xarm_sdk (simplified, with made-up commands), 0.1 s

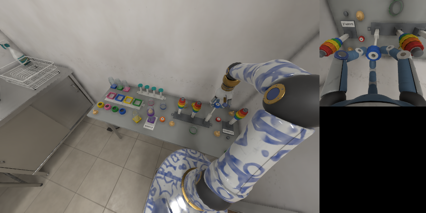R 521 -47 1054, 6 -11 -99, 49 87 -7, 34, tips 0 -24 146, 23 14 146, -21 12 146. Base. Camera 10 174 1593, 56 19 -80, 32 -95 0
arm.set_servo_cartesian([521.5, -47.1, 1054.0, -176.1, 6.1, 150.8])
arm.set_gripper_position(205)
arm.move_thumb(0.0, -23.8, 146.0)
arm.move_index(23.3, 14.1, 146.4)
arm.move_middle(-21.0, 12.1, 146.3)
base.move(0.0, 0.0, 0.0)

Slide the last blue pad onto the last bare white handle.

arm.set_servo_cartesian([520.3, -46.6, 1031.0, -176.4, 6.1, 150.8])
arm.set_gripper_position(118)
arm.move_thumb(0.0, -16.0, 143.2)
arm.move_index(12.4, 6.9, 142.4)
arm.move_middle(-10.9, 6.1, 142.3)
